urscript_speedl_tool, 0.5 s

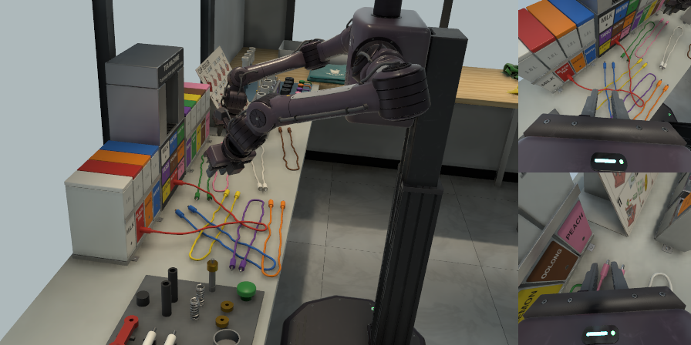R -96 786 1959, -21 82 54, 93 0 37, 24. L -77 606 1247, -37 74 57, 84 1 54, 24. Base. Camera 1620, 2 44 90, 100 -5 0

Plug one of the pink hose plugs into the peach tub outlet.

speedl(in_tool([-0.026, -0.013, -0.005, 0.00, 0.00, 0.00]), a=5) # right
rq_move(172) # right
speedl(in_tool([0.000, 0.000, 0.000, 0.00, 0.00, 0.00]), a=5) # left
rq_move(199) # left
set_base([0.000, 0.000, 0.000])
